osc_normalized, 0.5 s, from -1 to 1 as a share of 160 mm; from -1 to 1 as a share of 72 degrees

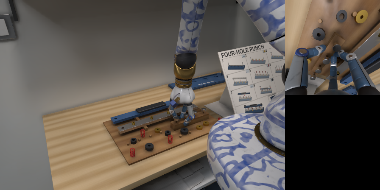R 415 56 33, 1 0 -100, 100 4 1, 19, tips 0 -27 145, 0 10 145, -11 10 143. Base. Camera -135 492 488, 80 -40 -44, -46 -89 -4

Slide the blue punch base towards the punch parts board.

[-0.152, 0.029, 0.001, 0.000, 0.003, 0.029, 0.95, 0.000, 0.000, 0.000, 0.014, -0.019, 0.003, 0.002, -0.010, -0.009, 0.000, 0.000, 0.000]
